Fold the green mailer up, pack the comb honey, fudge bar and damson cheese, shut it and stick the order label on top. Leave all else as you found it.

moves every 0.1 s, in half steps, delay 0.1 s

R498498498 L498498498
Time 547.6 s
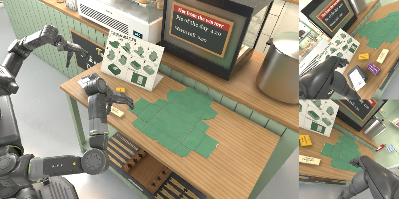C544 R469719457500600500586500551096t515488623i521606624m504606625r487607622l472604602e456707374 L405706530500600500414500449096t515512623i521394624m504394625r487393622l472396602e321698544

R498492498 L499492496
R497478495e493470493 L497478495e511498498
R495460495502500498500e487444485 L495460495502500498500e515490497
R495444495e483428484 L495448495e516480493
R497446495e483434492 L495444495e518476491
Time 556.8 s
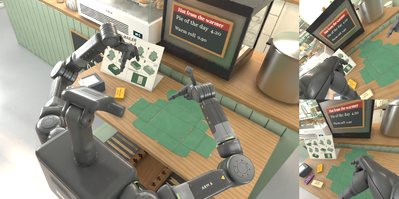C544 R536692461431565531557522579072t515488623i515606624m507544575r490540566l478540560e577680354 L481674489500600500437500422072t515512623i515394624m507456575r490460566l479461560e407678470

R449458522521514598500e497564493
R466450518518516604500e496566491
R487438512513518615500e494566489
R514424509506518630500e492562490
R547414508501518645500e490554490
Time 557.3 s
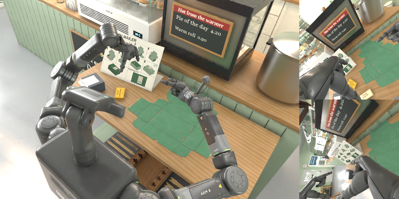C544 R526677467414482547531555578072t515488623i515606624m507544575r490540566l478540560e577696352 L481675489500600500437500422072t515512623i515394624m507456575r490460566l479461560e408678470

R580426508495516652500e487552491
R602444509492512647500e489538496
R612462513490508639500e492524500
R615478515490506629500
R615500515488506628500
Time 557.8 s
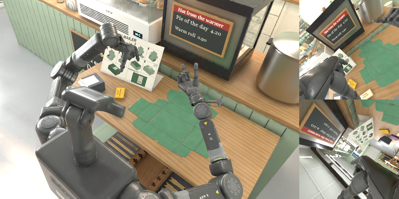C544 R551659471494420559461556573072t515488623i515606624m507544575r490540566l478540560e575706351 L481675489500600500437500422072t515512623i515394624m507456575r490460566l479461560e407678470

R614520513489506626500
R610542510489506626500
R598564508489508626500
R585580505489510622500
R567592503488510620500
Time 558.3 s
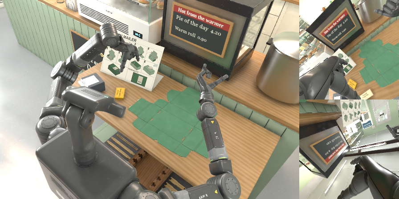C544 R582671475569467564431498573072t515488623i515606624m507544575r490540566l478540560e574707352 L481674489500600500437500422072t515512623i515394624m507456575r490460566l479461560e407678470

R547600499487510616500
R530602494487512614500
R514604491484514607500e494506507
R500598488484516601500e496500507
R489588483483516594500e496500507
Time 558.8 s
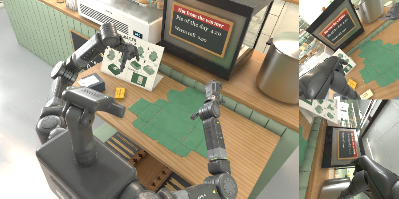C544 R591701475568549555467454582072t515488623i515606624m507544575r490540566l478540560e572710353 L481675489500600500437500422072t515512623i515394624m507456575r490460566l479461560e407678470

R488586479480520586500e492504509
R509594467473528570500e490510510
R526602454466534556500e486518509
R527604448464532548500e486522509
R517590448467528540500e486518509
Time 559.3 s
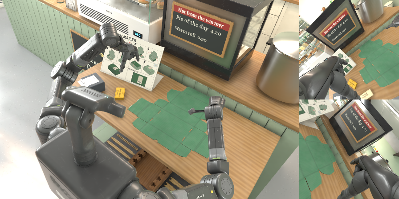C544 R592728466530592526517468593072t515488623i515606624m507544575r490540566l478539560e570712355 L481675489500600500437500422072t515512623i515394624m507456575r490460566l479461560e407678470

R508580451470526537500e486516507
R499566453473522531500e488514508
R494558458476518528500e491512506
R495544464481516523500e493508507
R495530473486512518500e493506505
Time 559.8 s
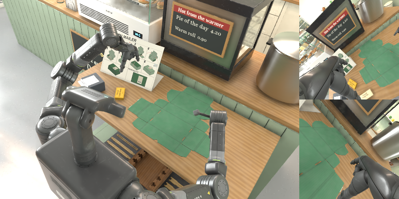C544 R592747454504600499540499591072t515488623i515606624m507544575r490540566l478540560e567717356 L481675489500600500437500422072t515512623i515394624m507456575r490460566l479461560e407678470

R494522478489508512500
R497512487493504507500
R497504493
hold
hold
